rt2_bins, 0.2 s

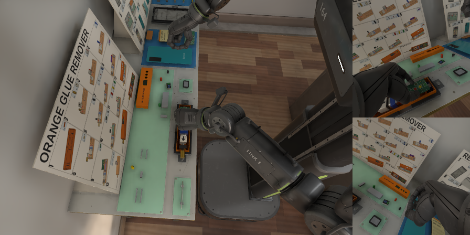R 382 -233 128, 0 21 -98, 100 0 0, 0, tips 15 33 90, 17 42 91, 6 37 57, -8 35 51, -18 34 46. L 347 -40 36, 2 -43 -90, -100 -3 -1, 9, tips 13 -25 104, 13 -56 105, 6 -37 56, -8 -35 50, -18 -34 46. Base. Camera 369 298 687, 1 -45 -89, -100 -6 2

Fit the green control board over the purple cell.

0 128 128 128 128 128 128 255 128 128 128 128 128 128 128 128 128 128 128 128 128 128 128 127 128 127 128 128 128 255 128 125 128 129 131 128 128 128 126 128 128 127 128 127 126 128 128 128
